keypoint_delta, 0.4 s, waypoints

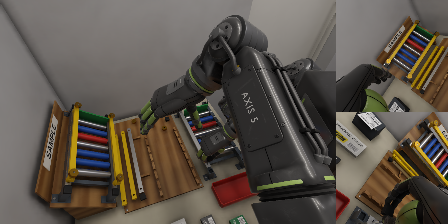R 121 651 401, -5 99 14, -96 -1 -29, 18, tips 15 31 124, 24 64 125, 7 64 125, -10 42 56, -22 41 51. L -9 322 291, 0 100 0, 99 0 -13, 96, tips 15 12 123, 21 -106 124, 4 -106 125, -13 -107 122, -28 -104 102. Base. Camera 782, -5 70 72, 100 6 0

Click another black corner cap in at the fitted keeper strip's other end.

R513559487488499496516500504t502523492i498488496m499489495r500500500l501499501 L500500500 B500500500
